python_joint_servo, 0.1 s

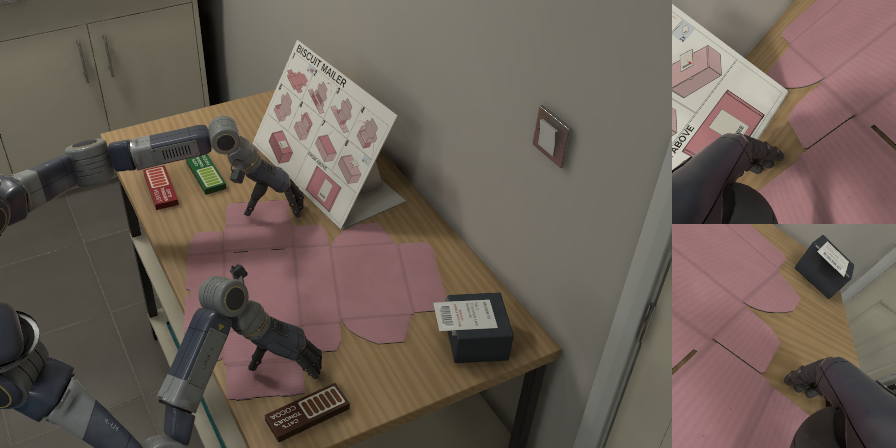R joints 34 53 -56 97 22 -101 48, 545 -198 839, -7 2 -100, 94 -33 -8, 96, tips 15 -12 123, 21 106 124, 4 106 125, -13 107 122, -28 104 102. L joints 30 79 -69 46 71 -65 -7, 698 244 839, -8 3 -100, -94 33 8, 96, tips 15 12 123, 21 -106 124, 4 -106 125, -13 -107 122, -28 -104 102. Torso joints 459. Base. Camera 201 -1187 2092, 32 69 -65, 91 -42 0
right.servo_j([0.590, 0.922, -0.973, 1.693, 0.388, -1.771, 0.843])
right.gripper.move(0.096)
right.move_thumb(0.015, -0.012, 0.123)
right.move_index(0.021, 0.106, 0.124)
right.move_middle(0.004, 0.106, 0.125)
right.move_ring(-0.013, 0.107, 0.122)
right.move_little(-0.028, 0.104, 0.102)
left.servo_j([0.525, 1.375, -1.209, 0.809, 1.241, -1.127, -0.122])
left.gripper.move(0.096)
left.move_thumb(0.015, 0.012, 0.123)
left.move_index(0.021, -0.106, 0.124)
left.move_middle(0.004, -0.106, 0.125)
left.move_ring(-0.013, -0.107, 0.122)
left.move_little(-0.028, -0.104, 0.102)
torso.move(0.459)
base.move(0.000, 0.000, 0.000)

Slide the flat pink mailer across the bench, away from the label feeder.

right.servo_j([0.590, 0.916, -0.973, 1.707, 0.391, -1.787, 0.848])
left.servo_j([0.539, 1.372, -1.211, 0.831, 1.238, -1.140, -0.113])
